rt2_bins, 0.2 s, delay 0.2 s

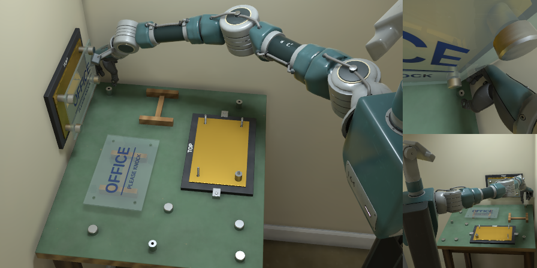R 560 -693 914, 0 0 -100, 61 -79 0, 47, tips 15 16 124, 24 78 126, 6 78 125, -10 40 66, -21 39 60. Base. Camera 526 503 1919, -15 -67 -73, -98 20 1

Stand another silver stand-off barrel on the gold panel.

0 127 128 118 128 128 128 163 128 129 128 128 125 128 128 126 128 128 128 128 128 128 128 128 128 128
